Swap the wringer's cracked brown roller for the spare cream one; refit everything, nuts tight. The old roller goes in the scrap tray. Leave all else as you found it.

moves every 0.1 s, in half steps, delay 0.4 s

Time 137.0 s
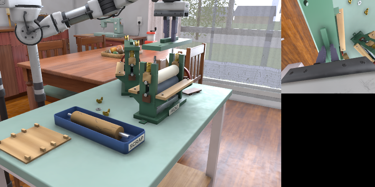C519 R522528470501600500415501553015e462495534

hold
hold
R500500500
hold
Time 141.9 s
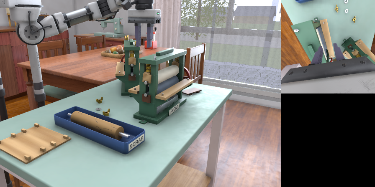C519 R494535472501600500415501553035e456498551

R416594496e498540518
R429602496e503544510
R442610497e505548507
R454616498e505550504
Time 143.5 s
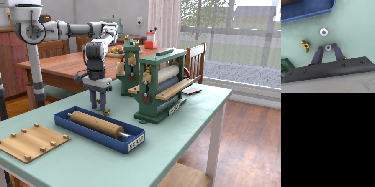C519 R456595470500600500415500553035e456525559

hold
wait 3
R500496500
R500484500
R502466499
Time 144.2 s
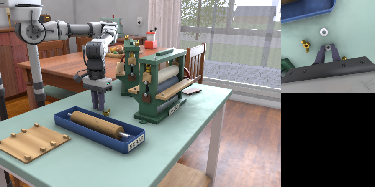C519 R456595470500600500415500553020e456525559

R504438499
R508414497
R514398492e500444490
R524392488
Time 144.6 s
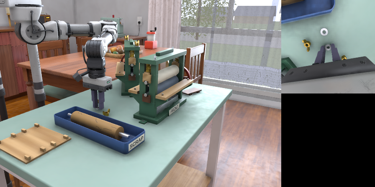C519 R456592470500600500415500553020e456523559

R533392484
R543396482
R553402475e510454466
R561406472e510448459
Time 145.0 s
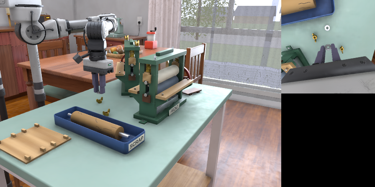C519 R459572468500600500415500553020e455513558

R568414469
R576422466
R581430462
R587436460e516470432
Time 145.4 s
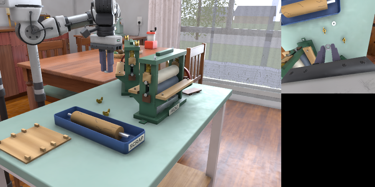C519 R470550464500600500415500553020e457503552

R593448459e516472425
R595458457e515480421
R590474458e515490421
R581488465e512496428
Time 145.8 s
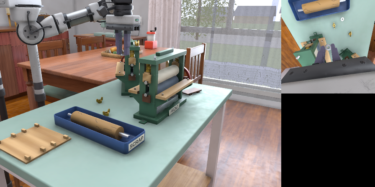C519 R487535456499600500415499553020e461497539

R556504475e508502453
R532514487
hold
hold
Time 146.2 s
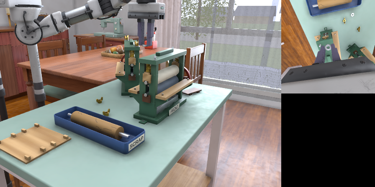C519 R505528448499600500415499553020e464494523

hold
hold
hold
hold
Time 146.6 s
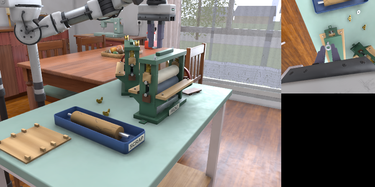C519 R510530446500600500415500553020e464495520

hold
R502512499
R500524497
R500530497
R500528500
R500526500
R500522500
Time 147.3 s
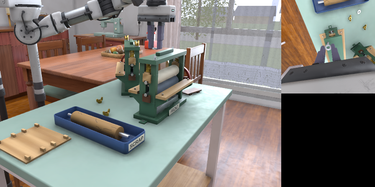C519 R510532446500600500415500553020e465496520

R500518500
R500516500
R500510500
hold
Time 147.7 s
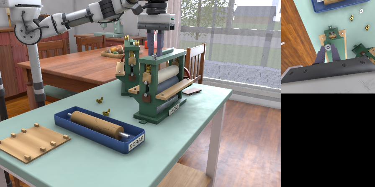C519 R510538446500600500415500553020e465499521

hold
R500500500
hold
hold
hold
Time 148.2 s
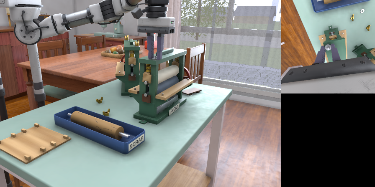C519 R510539446500600500415500553020e466500522

R500500500500500500532
hold
hold
hold
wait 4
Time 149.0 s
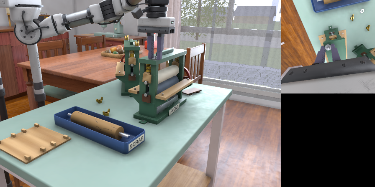C519 R510539446500600500415500553029e466500522

R500496500
R500486500
R497474500500496500500
R487462502500486500500
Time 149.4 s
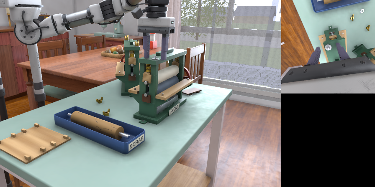C519 R510539446500600500415500553052e466500522

R469458508501474502500
R437466518501460502500e484472540
R411488524500450500500e483476559
R401516526500444500500e482490569
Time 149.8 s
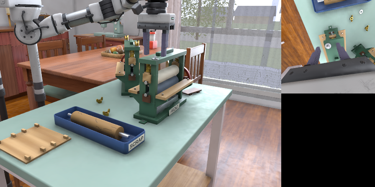C519 R509534446500600500413500549052e465498521

R402542525498442501500e485500565
R410564522498442501500e486508559
R419580521500442503500e489514547
R432592519500440503500e492518537
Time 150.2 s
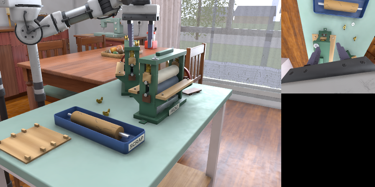C519 R495530450500600500403500522052e463494528

R444600515501440502500e496522530
R456606511500442500500e501528519
R467610509500442500500e504530512
R476612507498440501500e506532508
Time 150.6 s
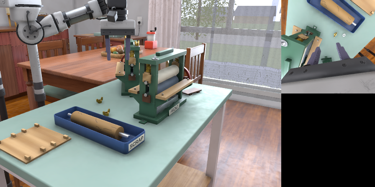C519 R475547454500600500403500474052e459496543

R482610506498442501500e508536501
R488602504500446500500e511538495
R493590500500456500500e511540492
R499572498500470500500e509534496
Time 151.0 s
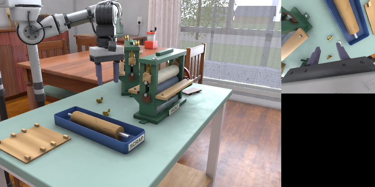C519 R467570456500600500423500436052e460502545

R500554500500484500500e507528495
R501538502e504520499
R500524500e503514500
Re501506502
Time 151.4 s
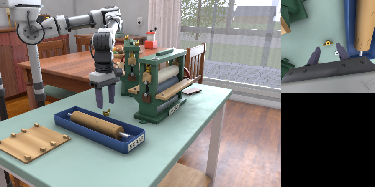C519 R465588457500600500445500416052e462508544

R500502500
hold
R500500500
R500500500500500500460
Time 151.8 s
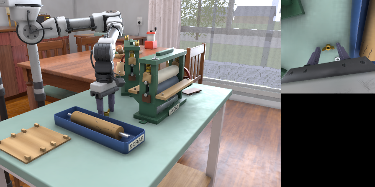C519 R465595457500600500449500414052e463513544

R500500500500500500460
R500500500500500500460
hold
R500500500500500500460
hold
R500496500
R500486500500498500500
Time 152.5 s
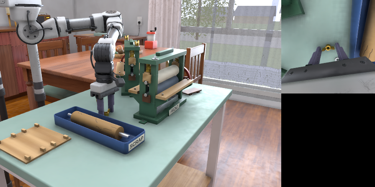C519 R465595457500600500449500414037e463513544

R502470499500492500500
R502450499500482500500e493468505
R503430500500470500500e490456507
R506408498500460500500e487448506
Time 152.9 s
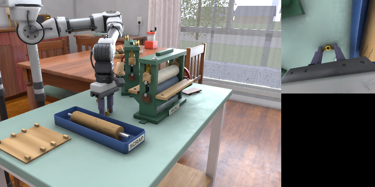C519 R465595457500600500449500414036e463513544

R510396497498454501500e485446503
R517392496500452500500e484444499
R523392494500452500500e484444494
R530394491500452500500e493468490
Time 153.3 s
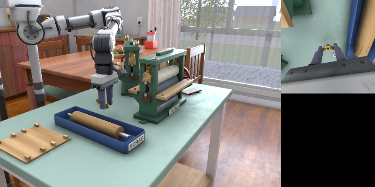C519 R466582457500600500464500407036e461504545

R539398489500452500500e500482486
R550404487500452500500e499474478
R560410484500450500500e505484469
R569418483500450500500e509490461
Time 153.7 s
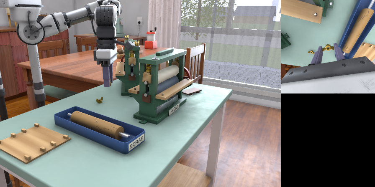C519 R470559456501600500499500400036e458494544

R579430481500452500500e508484453
R589444476500452500500e507478444
R593458476499454498500e508482438
R591480477499456498500e511492436
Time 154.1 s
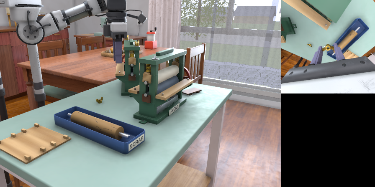C519 R481539453500600500534500406036e459491538

R579498481500464497500e511502446
R552512487500476497500e509506464
R527516493500486497500
R510510497
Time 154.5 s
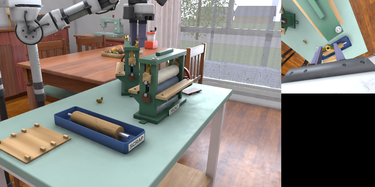C519 R497529449499600500561500421036e460488529

R504504499500498500500
hold
hold
hold
